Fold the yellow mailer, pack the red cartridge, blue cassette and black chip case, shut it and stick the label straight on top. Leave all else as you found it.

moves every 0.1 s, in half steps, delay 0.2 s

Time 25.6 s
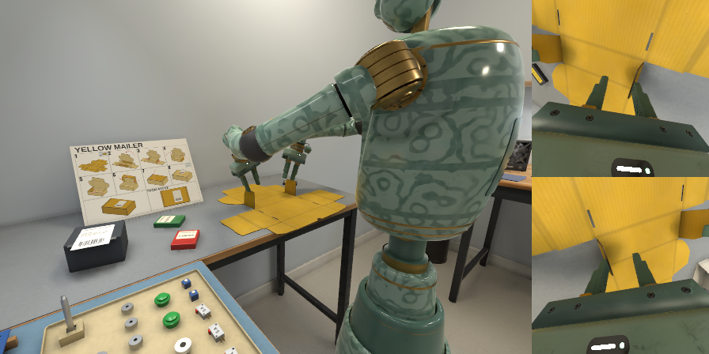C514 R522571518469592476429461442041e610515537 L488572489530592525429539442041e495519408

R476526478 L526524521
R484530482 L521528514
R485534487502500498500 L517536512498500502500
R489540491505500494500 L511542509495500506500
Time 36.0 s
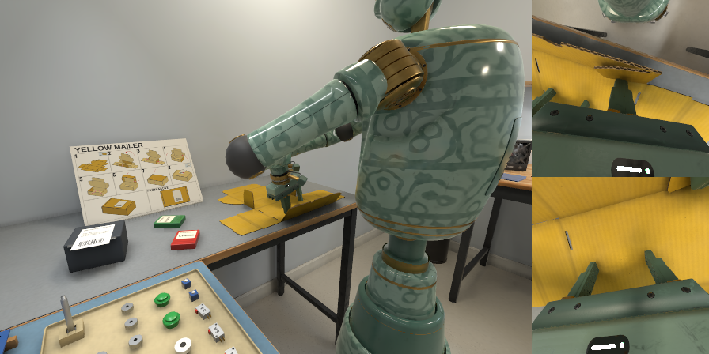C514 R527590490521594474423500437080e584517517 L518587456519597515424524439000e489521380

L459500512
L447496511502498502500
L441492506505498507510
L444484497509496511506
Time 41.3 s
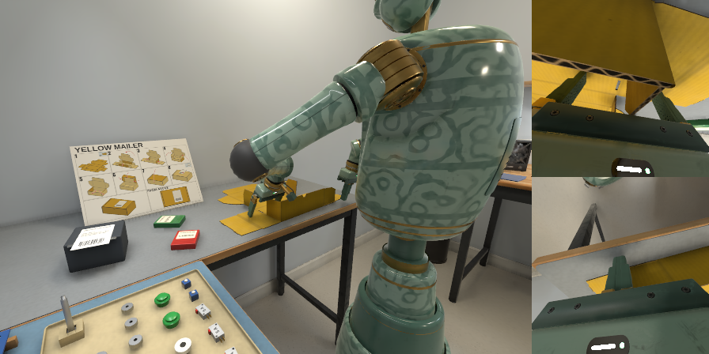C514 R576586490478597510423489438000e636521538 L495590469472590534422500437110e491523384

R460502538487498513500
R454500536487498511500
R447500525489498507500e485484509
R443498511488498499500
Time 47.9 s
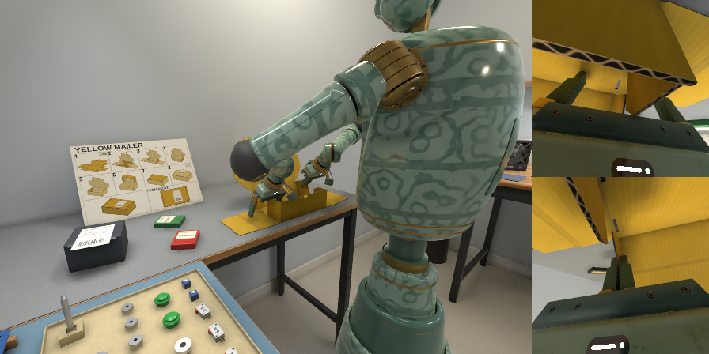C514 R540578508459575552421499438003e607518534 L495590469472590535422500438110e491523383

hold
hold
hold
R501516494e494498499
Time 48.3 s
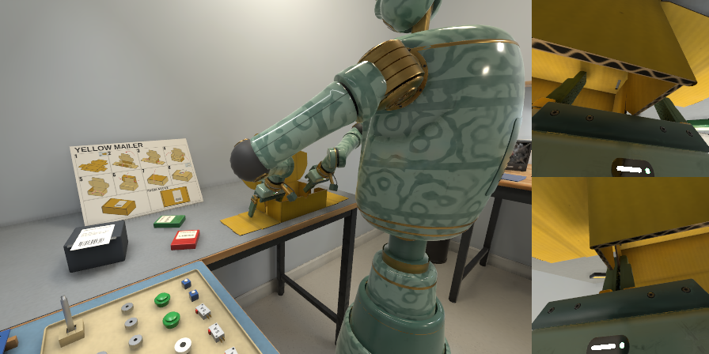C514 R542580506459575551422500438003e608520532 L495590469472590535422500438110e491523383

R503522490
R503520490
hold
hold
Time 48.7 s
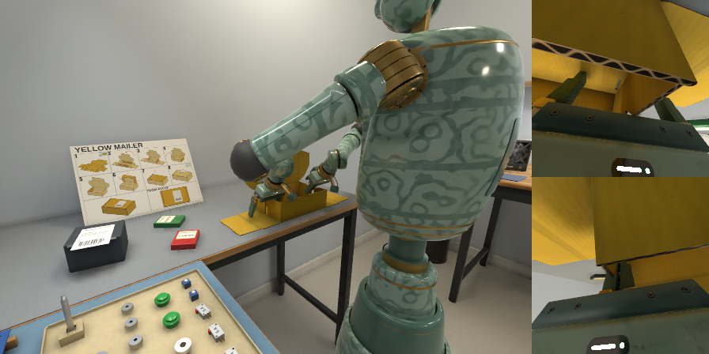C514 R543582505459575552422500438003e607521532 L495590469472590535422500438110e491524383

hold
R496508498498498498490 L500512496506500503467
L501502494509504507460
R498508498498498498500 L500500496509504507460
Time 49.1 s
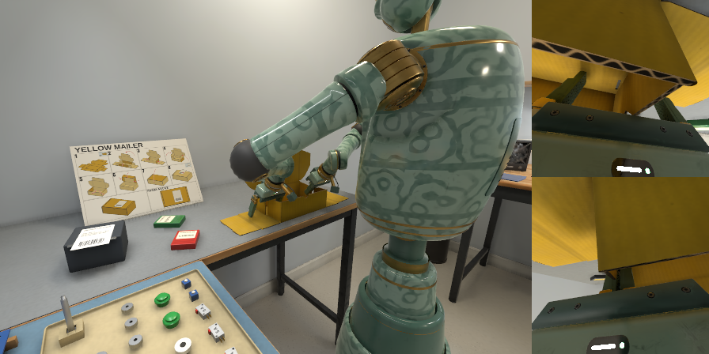C514 R543582504459575551422500438002e607521532 L495590469472589536421500438089e491524382

R500508500 L500498498508502505460
L502500498504502502460
L500502500502502502470
L500502500502500500500
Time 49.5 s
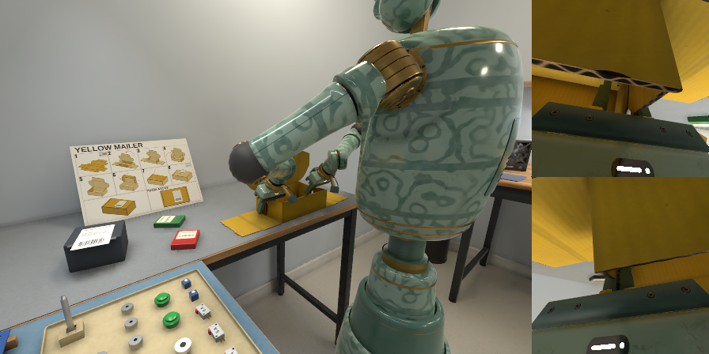C514 R542582504458575551422499437002e607521532 L495589468470587540420500440008e491524380

hold
hold
R500508500498500498528
R502504502500502498500
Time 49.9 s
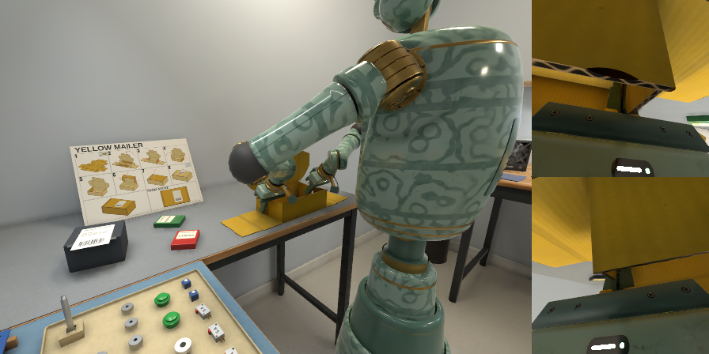C514 R543582504458575551422499437002e607521532 L495589468469587539420499440002e491524380

R502496504502502500500
R500476502
R502458500
R504440502498500500500e504474517
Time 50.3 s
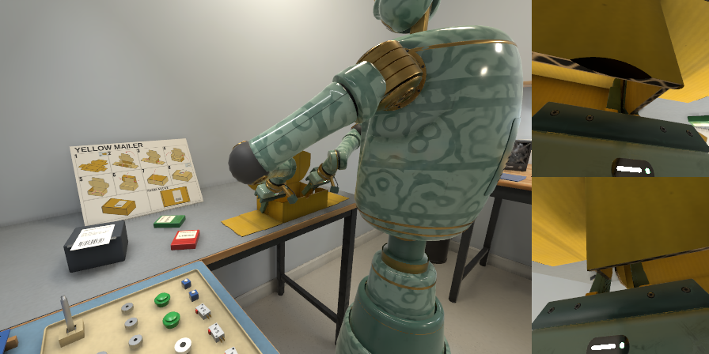C514 R543581504459575552422500438030e607521532 L495589468470587540420500440002e491524380

R507434509494500501491e512462525
R520452522482500502500
R537478538470498503491
R546490547463496505500 L500502500504500496500
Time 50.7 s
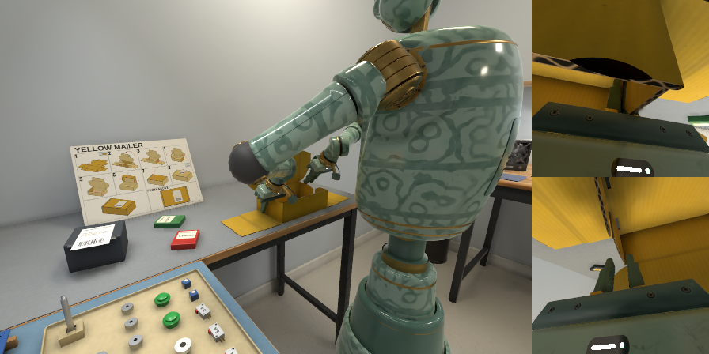C514 R545568507458578546422495438021e612513538 L495589468470587540420500440002e491524380

R550496547461496506494 L500500500507500493500
R550498547459498506500 L500498500509500493500
R552500547459496506495 L498498498509500493500
R556504548463496510500 L500498498507500491500
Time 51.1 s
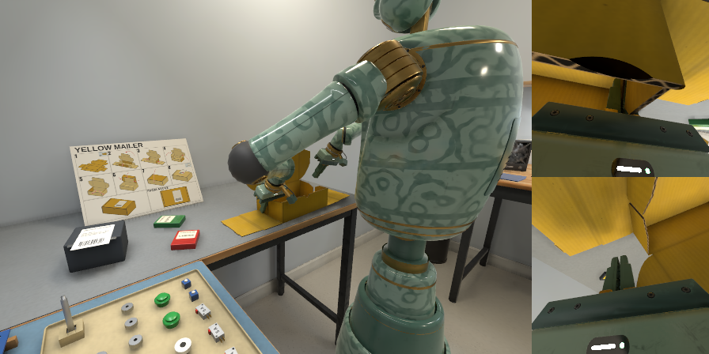C514 R556567517454586521424474441003e639503545 L495589468473586543420505440002e490524378

R562512548467496513500 L500498500507500491500
R566522549470494515500
R566528549474494518500 L500498500
R556536540478496518500
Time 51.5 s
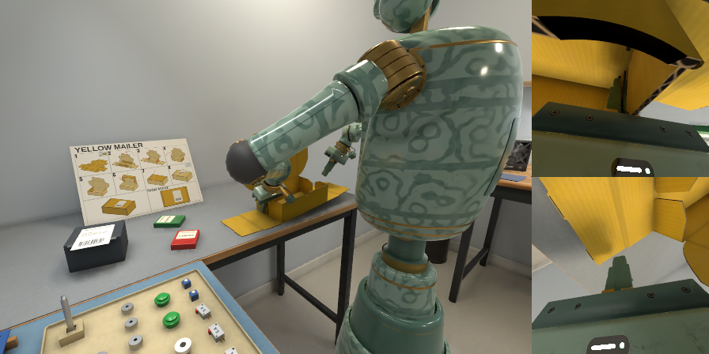C514 R569570528446584498429453447000e664494541 L495589468478586546420511441002e490523375

R541540530482496516500
R517552516487498513500
R494560499493500509500
R481552484497498506500e463526512
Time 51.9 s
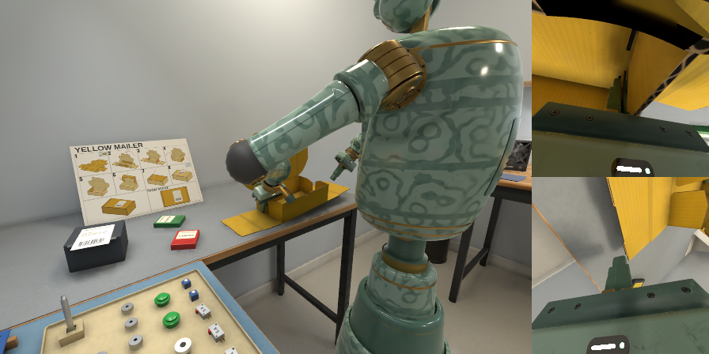C514 R578579535436576485437438454000e670494538 L495589468478586546420511441002e490523375

R476536480
R483518486 L500500500
hold
R500498498
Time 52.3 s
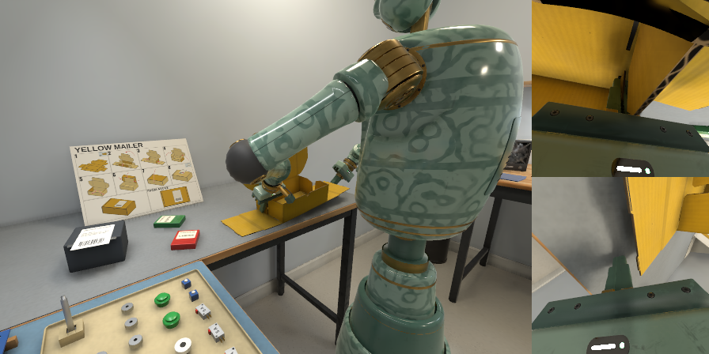C514 R574588532435574484439436454000e663498541 L495589468478586546420511441002e490522376

hold
hold
R494486497
R491472493500502500500
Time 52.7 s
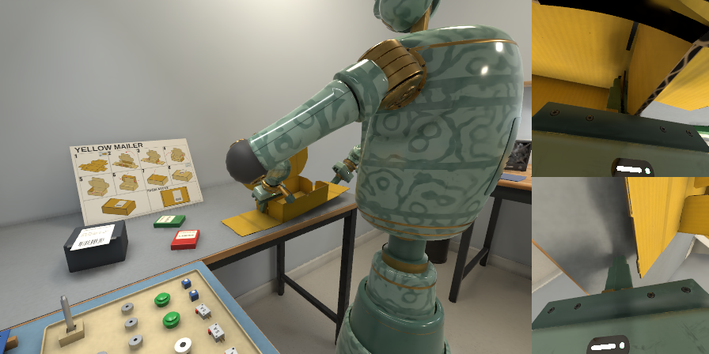C514 R574587532435574484439436454000e663498541 L495589468478586546420511441002e490522375

R491464493502502500500
R491460491502502500500
R487456489504502500500 L500500500500500502500
R481456486506504501500 L502502500497500506500
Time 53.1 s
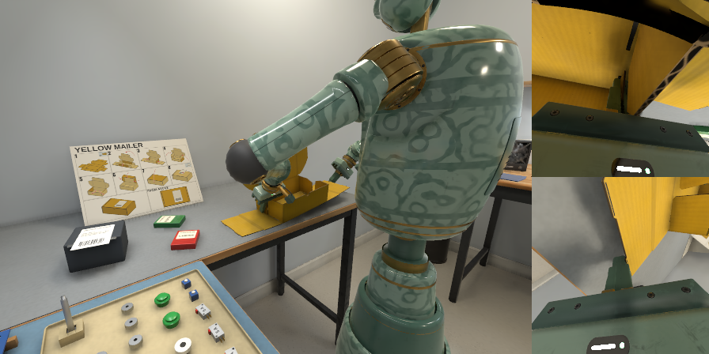C514 R572580531435574485438436454000e666496540 L495589468478586546420511441002e490522375

R479458484506504501500 L502502502497500506500
R478462482506504501510 L502504502497500506500
R474468479508504499500 L502504502499500508500
R470476477510504497540 L502504500499500508500
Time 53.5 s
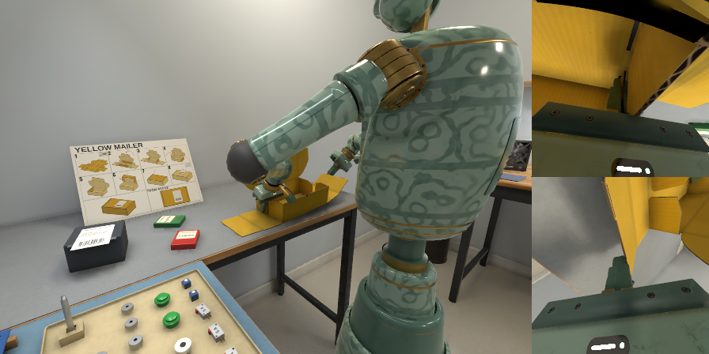C514 R568571527434575491437438453003e667495540 L495589468475587543420506440002e490523378

R466486475517506490540 L502504500499500508500
R462494472522506484540 L502504502499502508500
R459496470526506480531 L502504502
R455496468528504479508
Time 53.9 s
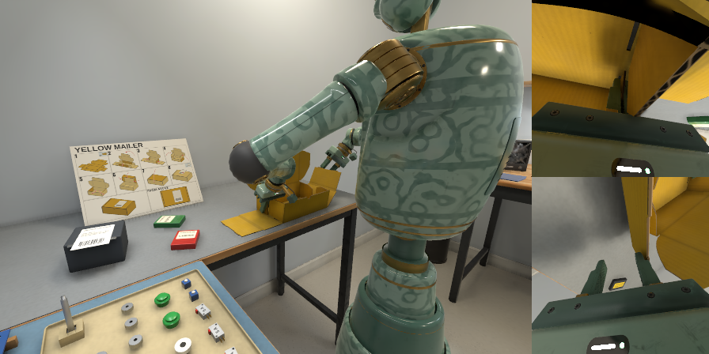C514 R561567522439579503431449449079e659499542 L496589468470587539420500440002e491524380

R451494463526504480500e386530511 L500504502504500502500
R448496461524504484505e379526502
R446502459521502488500e386528493
R448510459515500491506e399528484
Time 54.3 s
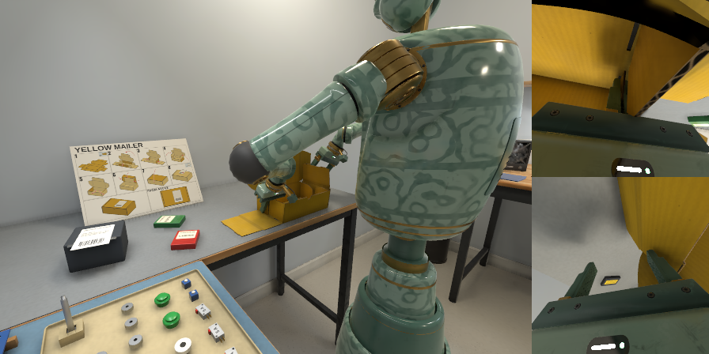C514 R550566515451584521423469444091e636506544 L496589468470587539420500440002e491524380

R448514459511500495500
R452518461509500495500
R465530468507500493500
R478540480505498490496
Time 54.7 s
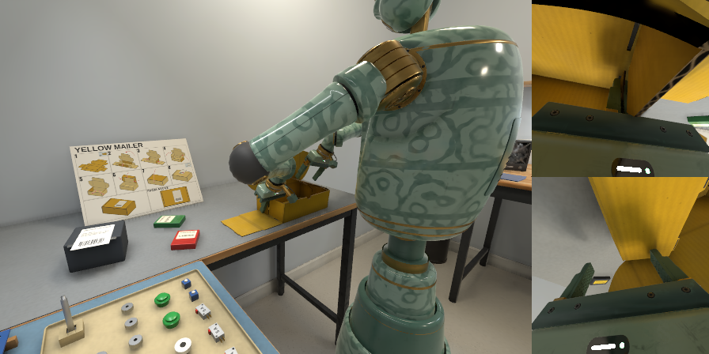C514 R541568508454584529422477442097e621511541 L495589468470587539420499440002e491524380

R491546491505498492500
R500548500505500492484
R508544505507500489500
R513536509509500487482e489506493
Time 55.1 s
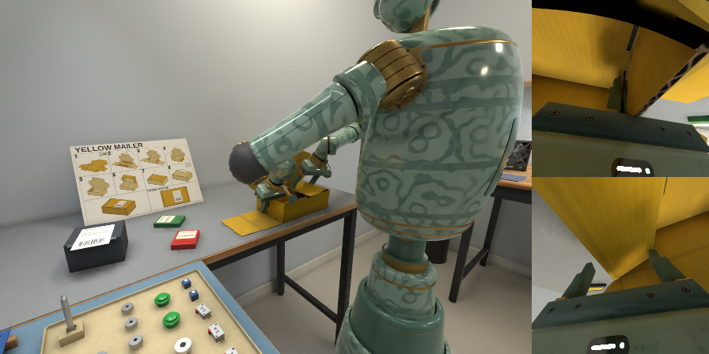C514 R536578504460585533421485441077e610517535 L496589468470587539420500440002e491524380

R513522509507500489500
R513510509505500490486
R513506509505500488500
R511502509505500488500
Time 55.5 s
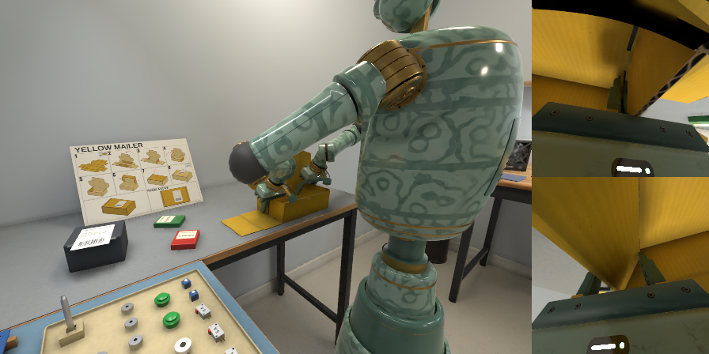C514 R539583506467587537420495441046e608518534 L496589468471587539420500441002e491524380

R507500507
hold
hold
R500498502500500500460
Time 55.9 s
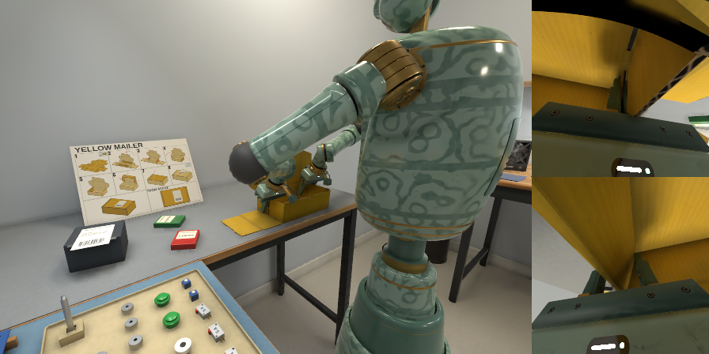C514 R540584507471587539420500440046e607518534 L496589468471587539420500441002e491524380

R500498502500500500460
R502498502500500500463
R500498498500500500500
hold
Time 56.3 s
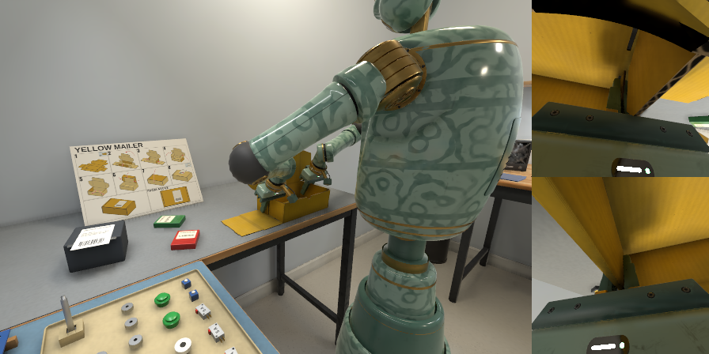C514 R541584507471587539420500440009e608518534 L496589468471587539420500440002e491524380

hold
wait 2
R498512498498500498509
R500522498496500498500
R502530498496500496500 L500504500
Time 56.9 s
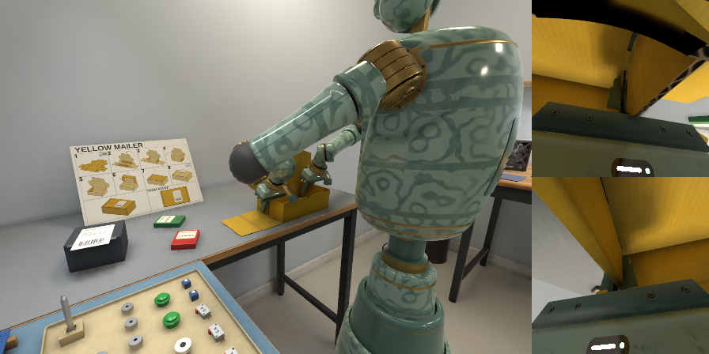C514 R540584507470587539420499440009e608518534 L496589468470587539420499440002e491524380

R502532500496500496509
R500526500
R500530502
R500534502
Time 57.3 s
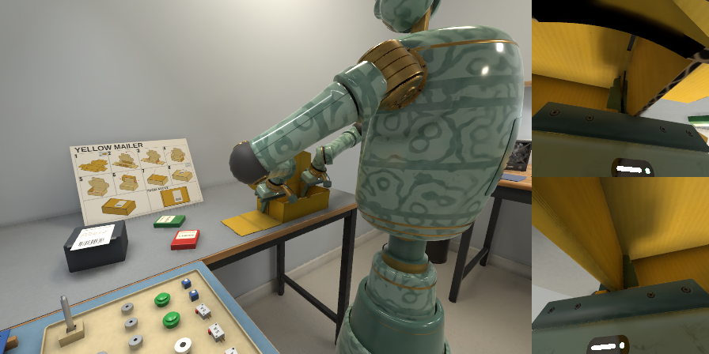C514 R541587507472589536420499440010e608519533 L496589468470587539420500440002e491524380

R500536504
R500536504
hold
hold
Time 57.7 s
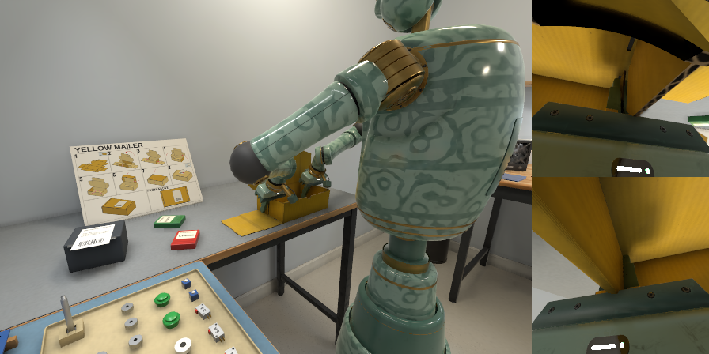C514 R541588507474590534420499440010e608519533 L496589468470587539420500440002e491524380

R497532506
hold
hold
hold
